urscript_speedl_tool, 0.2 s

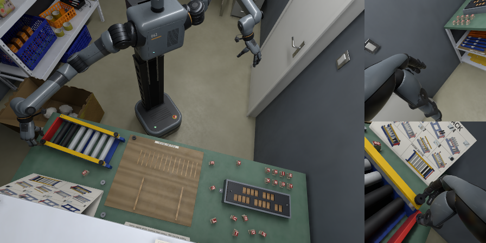R -717 1071 365, 0 100 -1, -3 -1 -100, 35, tips 17 22 124, 26 78 125, 6 70 124, -13 40 66. L 492 854 856, 0 100 0, -85 0 53, 96, tips 17 13 122, 29 -106 123, 6 -107 125, -18 -107 121. Base. Camera 1178, 8 90 43, 100 -9 0

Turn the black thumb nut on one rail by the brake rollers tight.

speedl(in_tool([0.011, 0.118, 0.001, 0.00, 0.00, 0.00]), a=5) # right
rq_move(170) # right
set_thumb([0.000, 0.000, 0.000]) # right
set_index([0.000, -0.009, -0.002]) # right
set_middle([0.000, 0.011, 0.002]) # right
set_ring([0.000, 0.000, 0.000]) # right
speedl(in_tool([0.001, -0.002, 0.001, 0.00, 0.00, 0.00]), a=5) # left
rq_move(0) # left
set_thumb([0.000, 0.000, 0.000]) # left
set_index([0.000, 0.000, 0.000]) # left
set_middle([0.000, 0.000, 0.000]) # left
set_ring([0.000, 0.000, 0.000]) # left
set_base([-0.001, 0.000, -0.02])
